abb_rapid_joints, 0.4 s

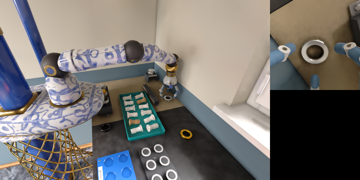R joints 6 79 51 56 -57 66 -95, 656 156 822, 1 0 -100, -68 73 0, 76, tips 0 -46 147, 40 23 146, -40 23 146. Torso joints 582. Base. Camera 330 -597 1354, 10 84 -53, 99 -13 -3
MoveAbsJ [6.3,79.0,51.2,55.6,-56.8,66.0,-94.7], vmax, fine, tool0;
g_MoveTo 76.0;
Set_thumb [0.0,-46.0,146.6];
Set_index [39.6,23.0,146.3];
Set_middle [-40.0,22.9,146.0];
Set_torso [581.6];
Set_base [0.0,0.0,0.0];

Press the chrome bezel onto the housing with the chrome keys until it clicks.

MoveAbsJ [5.5,81.4,50.0,54.1,-57.3,64.2,-95.0], vmax, fine, tool0;
g_MoveTo 76.1;
Set_thumb [0.0,-46.2,146.6];
Set_index [39.4,22.9,146.2];
Set_middle [-40.4,23.0,146.0];
Set_base [0.0,-0.1,0.0];
